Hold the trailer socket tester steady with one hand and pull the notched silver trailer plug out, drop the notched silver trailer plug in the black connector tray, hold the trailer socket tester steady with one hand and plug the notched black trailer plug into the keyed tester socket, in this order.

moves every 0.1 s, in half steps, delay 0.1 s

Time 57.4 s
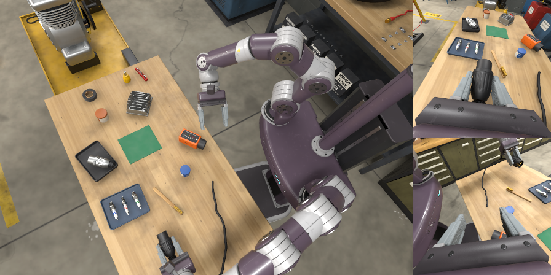C565 R524713355516558420402500481077e570640389 L484735257457557570587504550044e558671250

R499476478501498494500 L539412520493506512500
R498466466504498490497e487474490 L543414522492506514500e525452516
R495454455503498488500 L545416526490506515500
R492448448504498486500e495490492 L550418526489506517500e553416536
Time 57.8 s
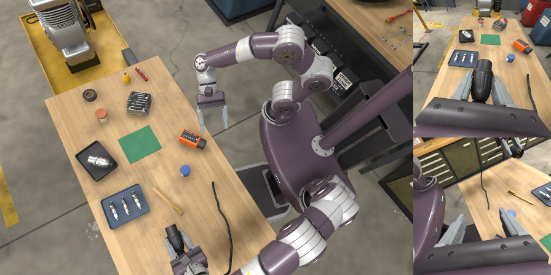C565 R523707349520559422402506480074e569637387 L492717261454556569588515546044e567656256

R493442446504498486500 L553418528488506519500
R496444446504498486500 L553422528488508519500
R495444445502498485500 L554424531488508519500
R493442446502498485497 L554426531490508520500
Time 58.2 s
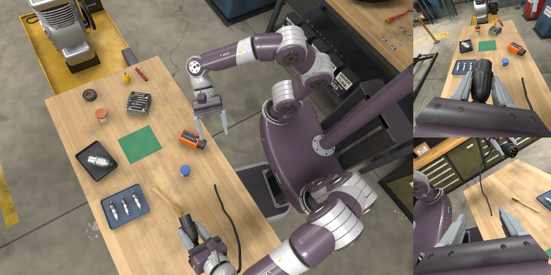C565 R521696337528559424404518478074e569634383 L502701266448555565586532541044e580639264

R493442446502498485500 L553426533490508520500
R495442445502498485500 L552426537489508521500
R493442444502498485500 L548424540486508522500
R495444445505498484500 L543422541486508522500
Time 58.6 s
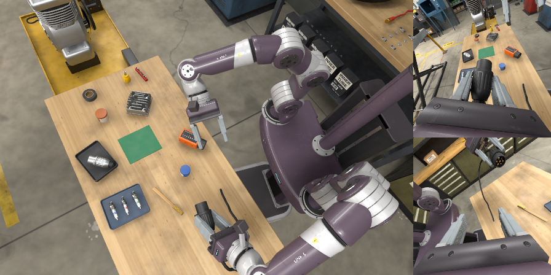C565 R519684326536558427407529477071e565633380 L513686274443552563581548534044e594629274

R493444446505498484500 L531422541488508523500
R493442446502498485497 L522424540488508523500
R492442445502498485500 L514428537488508519500
R493444446502498485500 L507436535490506515500
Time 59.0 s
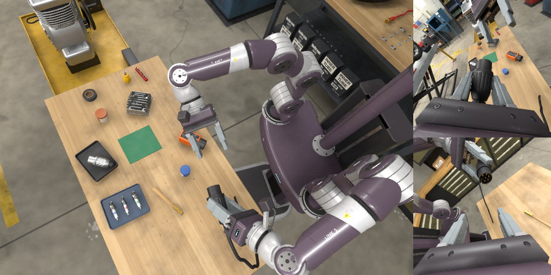C565 R518672314544556430412541477068e559633374 L519670282437548561573564525044e607624285

R495450452501498487500 L500450526494504513500
R496456457502498489500 L497464520496504510500
R497466470501498491500 L500478512
R497478482499500494497 L501490506
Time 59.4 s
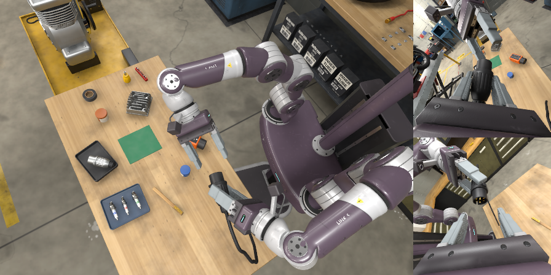C565 R516663304551554433416549476068e551635368 L519661287435546561568570520044e612622289

R501488491 L502496504499500502500
hold
R503498502500500500500
hold
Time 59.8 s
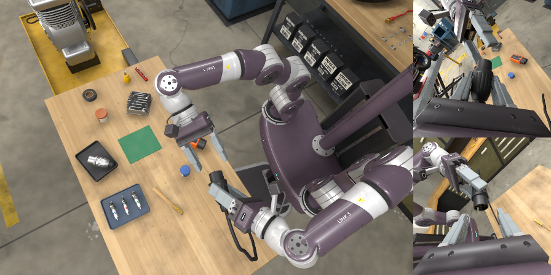C565 R516661302552553433417550476065e549636367 L519660287435545561568571520044e612622289

hold
hold
hold
hold
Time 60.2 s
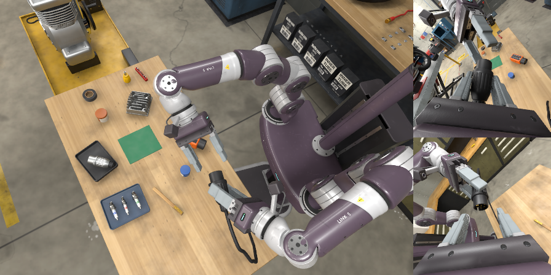C565 R516661302552553433417551476065e549637367 L519660287435545561568571520044e612622289

hold
hold
hold
hold
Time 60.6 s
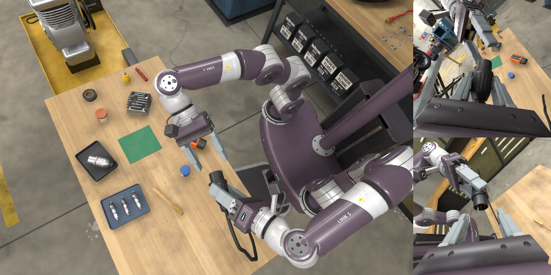C565 R516661302552553433417551476065e549636367 L519660287435545561568571520044e612622289

hold
hold
hold
hold
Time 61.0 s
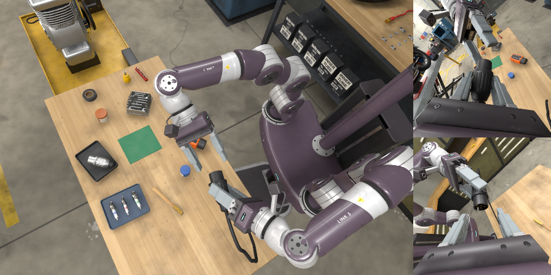C565 R516661302552553433417551476065e549636367 L519660287435545561568571520044e612622289

hold
hold
hold
B499500501
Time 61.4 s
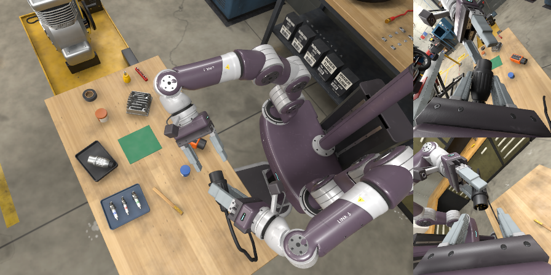C565 R516661302552553433417551476065e549636367 L519660287435545561568571520044e612622289

B496496509
B490490522
B482484537
B476478550
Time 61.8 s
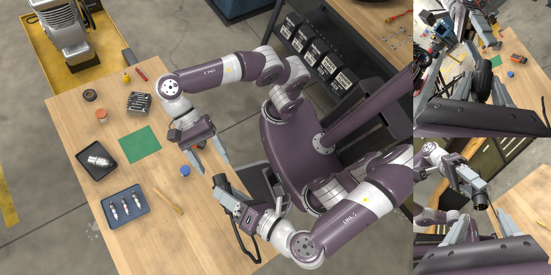C565 R519661300555553435418551473065e550636367 L522661285433545559567571523044e615622291

B471472561
B468468569
B466467573
B465466576
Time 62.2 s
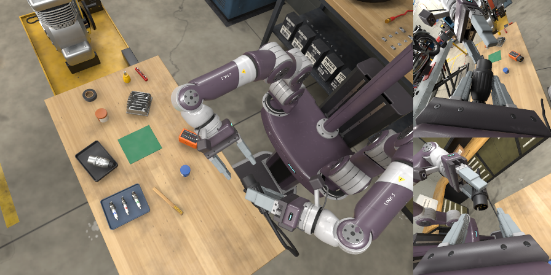C565 R537661299565553446425550458065e554636369 L543660285423545545562571534044e632622306

B467467573
L502498501 B470470567
B473474557
B477479547
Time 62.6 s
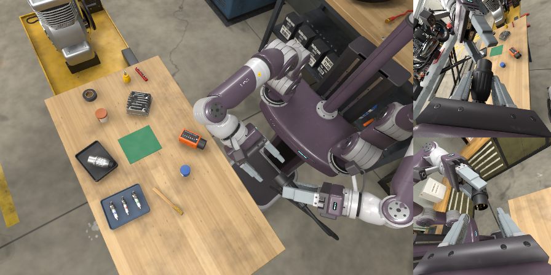C565 R557661300575553461435550443065e559637372 L565660288415545528553571546044e648622326

B484485534
B492492519
hold
hold
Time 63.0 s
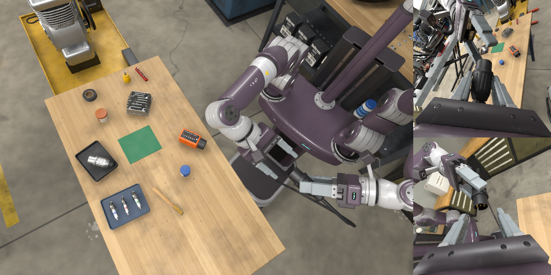C565 R564661302578553467440550438065e561637374 L574660291413545521549571551044e654622338

hold
hold
hold
hold
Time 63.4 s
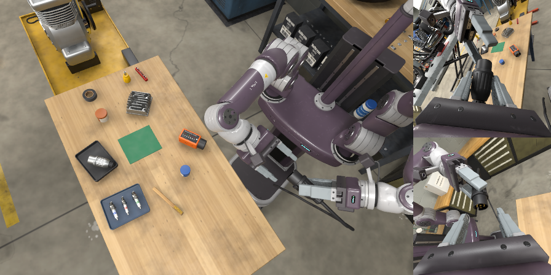C565 R564661301578553467440551438065e561637374 L574660290413545521549571551044e654622338

hold
hold
hold
hold
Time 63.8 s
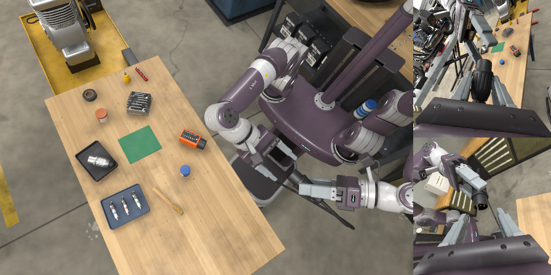C565 R564661301578553467440551438065e561637374 L574660290413545521549571551044e654622338

hold
R506498501
R509500496
R515502491500502500500
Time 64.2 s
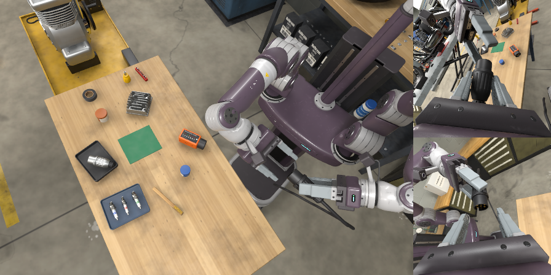C565 R565661301578553467440551438065e561636374 L574660290413545521549571551044e654622338

R522502488500502500496
R528500485500502500500
R531500484501502503496
R525500487501504503500
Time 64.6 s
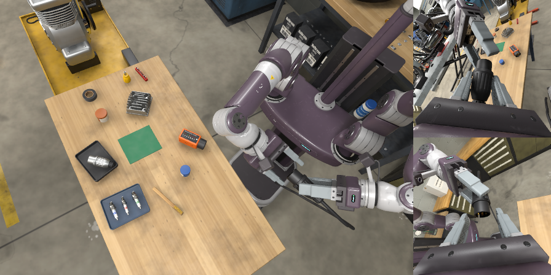C565 R569662298578553467439551439057e563636373 L574660290413545521549571551044e654622338

R521500489500502500460
R512500496498502499460
R508498498498500499465
R508498503
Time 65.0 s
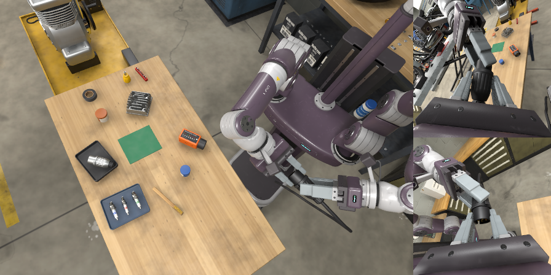C565 R572662295576554465437550441035e565636373 L574660290414546521550571550044e654622338

hold
hold
L495500504500500500524
hold
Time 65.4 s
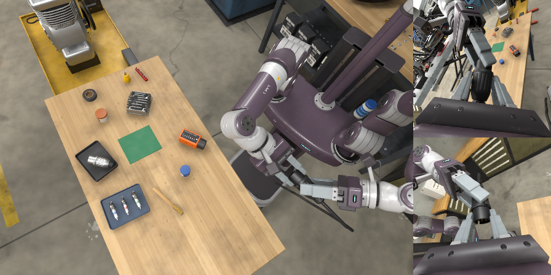C565 R572662295576554465437550441035e565635373 L574660290414546521550571550044e654622338

L498500503
hold
hold
hold
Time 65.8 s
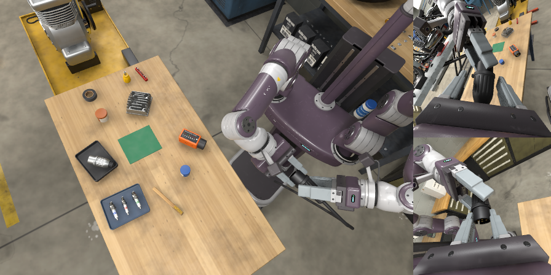C565 R573662295577554465438550440035e565635373 L574660290414546521550571551068e654622338

hold
L503498499
L507498497
L511498493
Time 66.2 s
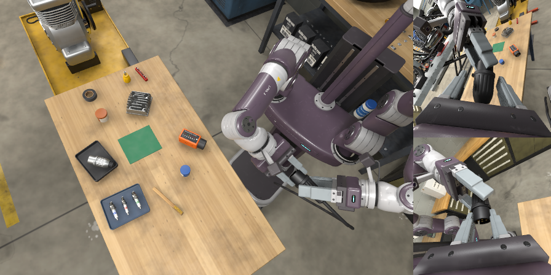C565 R573662295577554465438550440035e565635373 L574660289414546521550571551068e654622338

R501498503496500502500 L516498489504500498500
R501498503493500507500e502500504 L517496487507500493500e495490485
R502498501488500511500 L517494487510500487500
R502496501482500517500 L513496491516498482500
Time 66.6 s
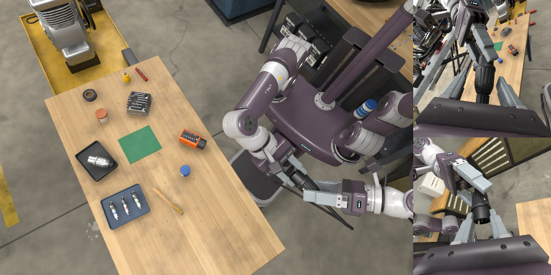C565 R573662295575556464436546438035e566635374 L577660287415548523552567553068e654622336

R499498502476500523500 L509496496521498478500
R498496503474500526500 L504498500523498474500
R498498503474500526500 L503500502526498474500
R501498503474500526500 L501500503526500474500
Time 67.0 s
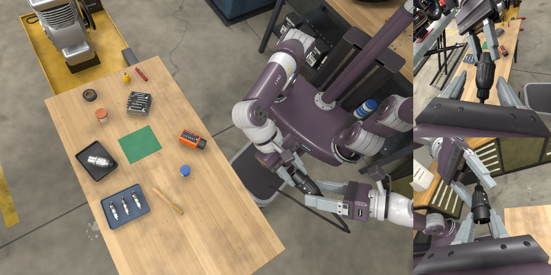C565 R572662295565561454430523432035e570633379 L579660285424558530561548563068e651621331

R500496500474500526500 L501500503524500473500
R499496502474500526500 L503500502524500473500
R500496504474500526500 L504500505525500475500
R501496503474500526500e526482538 L502500504520500479500e488508481
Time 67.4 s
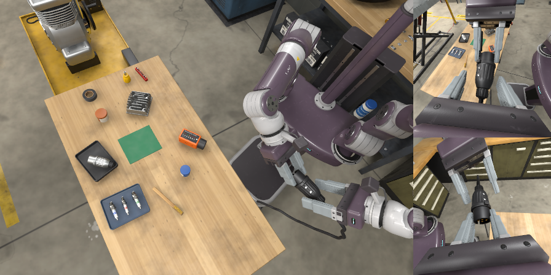C565 R572663295553562442428496430035e576630387 L579660285436565541568522570068e647622324

R501496503474500526500 L501500503514500485500
R501496503474500526500 L501498503511500490500
R499496502471500527500 L501498503506500494500
R499496502472500525500
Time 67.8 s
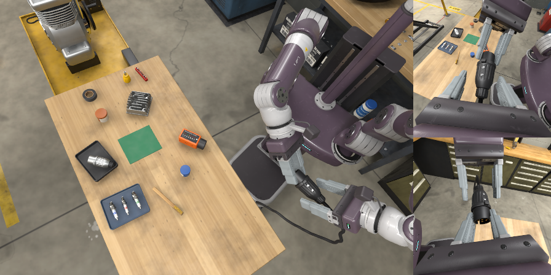C565 R572662294541560431432469434035e581628395 L579660286443567548570508571068e644624318

R501496503474500526500
R501496503474500526500
R501496503474498526500
R499496502476498523500
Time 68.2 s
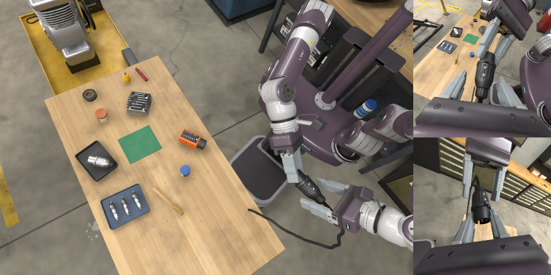C565 R572662294530552420441444442035e585625402 L579660286443567548570508571068e644624318

R501498503481500519500
R501498503484500514500
R501498503490500508500
R501496503495500504500
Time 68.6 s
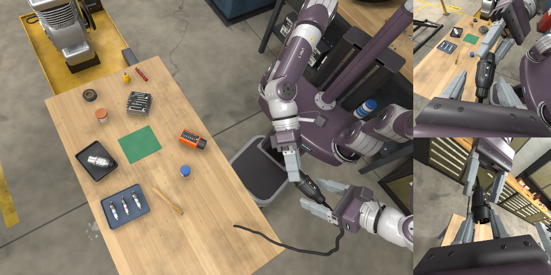C565 R572662294524545414449430450035e587622405 L579660286443567548570508571068e644624318

hold
hold
hold
hold
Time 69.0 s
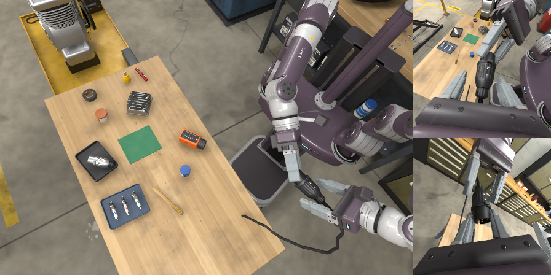C565 R572662294523545414450429450035e587622406 L579660286443567548570508571068e644624318

hold
R502496501
R503496502
hold
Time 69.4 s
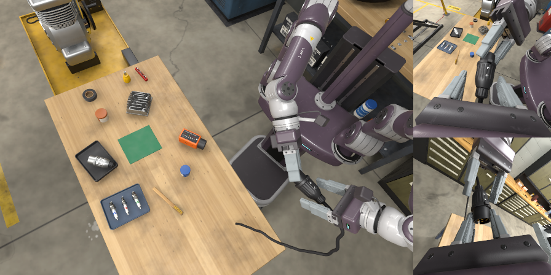C565 R572662294523545414450429450035e587622406 L579660286443567548570508571068e644624318

hold
hold
hold
hold
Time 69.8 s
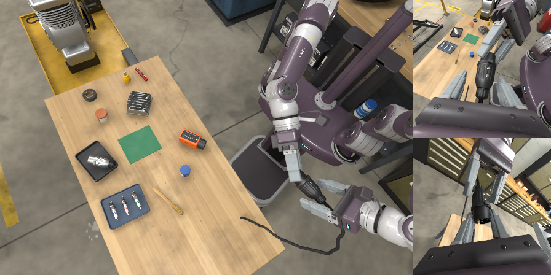C565 R572662294523545414450429450035e588622406 L579660286443567548570508571068e644624318

hold
hold
hold
hold
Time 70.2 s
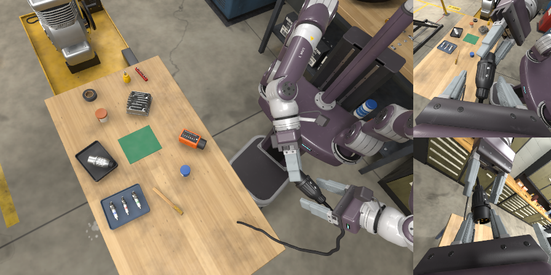C565 R572662294523545414450429450035e588622406 L579660286443567548570508571068e644624318

L502500508500502500500
L501500513501504503500
L498500518501506503500
L494500520501506503493
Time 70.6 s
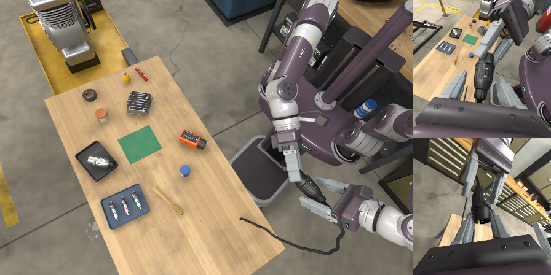C565 R572662294523545414450429450035e587622406 L579661287443566549571508570068e644624318

L493500519500506500500
L494500517500504500500
hold
L500498504
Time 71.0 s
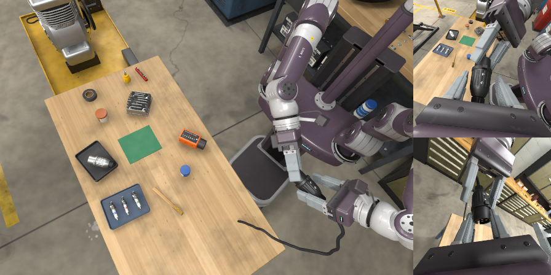C565 R572662294523545414450429450035e588622406 L578661290445566551573508568061e643624319

hold
L501498503500500500460
L500498504500500500460
L501498506500502500490
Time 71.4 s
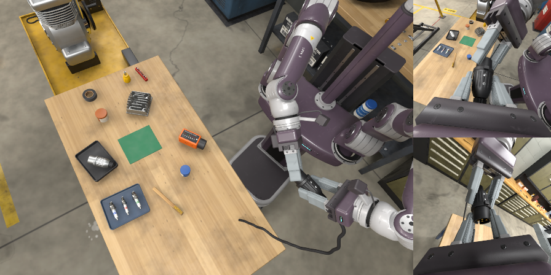C565 R572662294524545414450429450035e588622406 L577661290445566551573509568043e643624319

L501498506500502500490
L503498507500502500490
hold
hold
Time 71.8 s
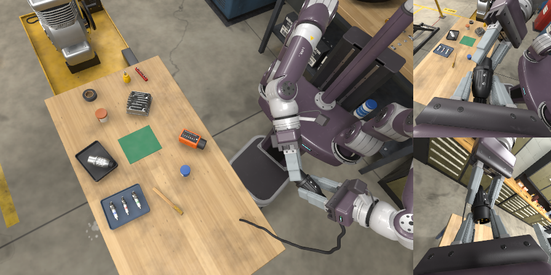C565 R572662295524545414450429450035e588622406 L577661290445566551573509568043e643624319

hold
R498498499498502499535
hold
hold
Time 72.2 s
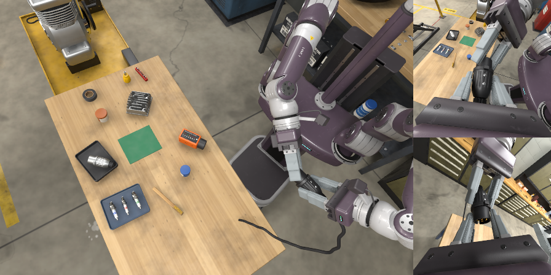C565 R572662294524544414450429450053e588622406 L577661290445566551573508568043e643624320

hold
L502498501
hold
R499498506
R494498510
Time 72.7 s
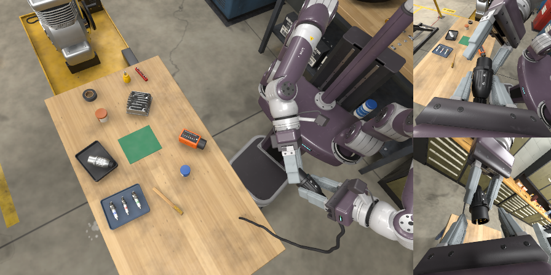C565 R572662294523544413450429450070e587622406 L578661290445566552574508567043e643624319

R485500521 L502498501
R475504532 L503498499
R465516542504498498503 L510496499501498498500
R456530548508496495500 L516496501502498497500
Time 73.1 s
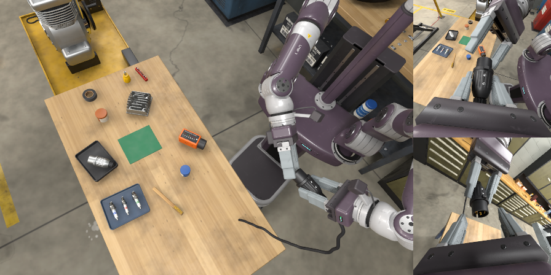C565 R569662298524544413450429451070e588622407 L578661290445566552574508567043e643624319

R451548552510494492500 L525494506507498493500
R449564555514492490500 L532492517512498484500
R447576554516490486500 L537492535517496480500
R446580556516490486500 L543494555520496475500
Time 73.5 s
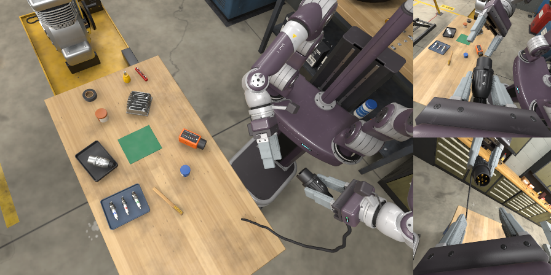C565 R559671308530548417448435444073e586622405 L582660291448566554572500569043e644623320

R447582559516490486504 L544500570523494474500
R447580559517490487500 L538512578521492478500
R447582559518490486500 L526532580516492482500
R448582557518490486500 L511550577510492487500
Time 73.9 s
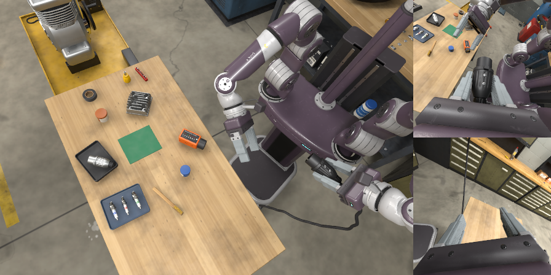C565 R547688320541553425446448434077e574625399 L591661304455565562567478571043e649621328

R448582557516490486500 L491564570507492493500
R447582559516490486500 L475578562501492498500
R447582559517490487504 L464584553497492501500
R446582556517488487500 L457586546493492503500
